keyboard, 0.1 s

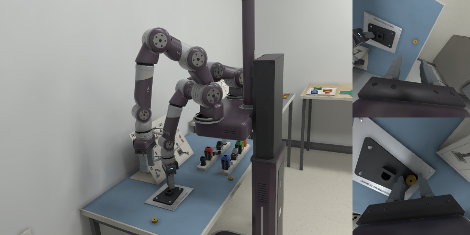R -87 731 1294, 1 100 1, -28 -1 96, 36. L -155 512 1064, 0 100 1, -31 1 -95, 48. Base. Camera 762, -2 29 96, 100 8 0

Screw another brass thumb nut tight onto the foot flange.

R> e12 x29
